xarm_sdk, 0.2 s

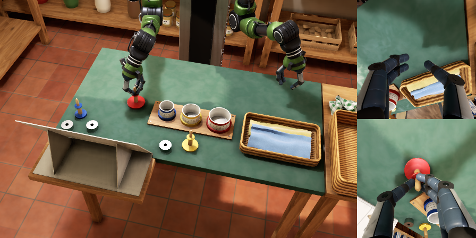R 499 -191 81, 0 0 -100, -83 56 0, 1, tips 0 -10 145, 12 8 147, -12 8 147. L 347 440 127, 0 0 -100, 50 86 0, 31, tips 0 25 145, 12 -23 146, -12 -23 147. Base. Camera 1524 223 1187, -63 -13 -76, -22 97 1
right.set_servo_cartesian([499.3, -191.4, 81.3, -179.9, -0.1, -124.2])
right.set_gripper_position(7)
right.move_thumb(0.0, -10.5, 145.4)
right.move_index(11.5, 7.9, 146.9)
right.move_middle(-11.5, 7.6, 146.7)
left.set_servo_cartesian([347.2, 439.8, 127.0, 179.8, 0.1, 149.7])
left.set_gripper_position(207)
left.move_thumb(0.0, 24.5, 145.3)
left.move_index(11.5, -23.2, 146.5)
left.move_middle(-11.5, -23.2, 146.5)
base.move(0.0, 0.0, 0.0)

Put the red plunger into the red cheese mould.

right.set_servo_cartesian([499.3, -191.4, 81.4, -179.9, -0.1, -124.2])
right.set_gripper_position(0)
right.move_thumb(0.0, -6.6, 144.1)
right.move_index(11.5, 4.6, 145.4)
right.move_middle(-11.5, 5.7, 145.4)
left.set_servo_cartesian([347.2, 439.7, 127.1, 179.8, 0.1, 149.7])
left.set_gripper_position(209)
left.move_thumb(0.0, 24.6, 145.3)
left.move_index(11.5, -23.6, 146.8)
left.move_middle(-11.5, -23.5, 146.4)
base.move(0.0, -0.1, 0.0)
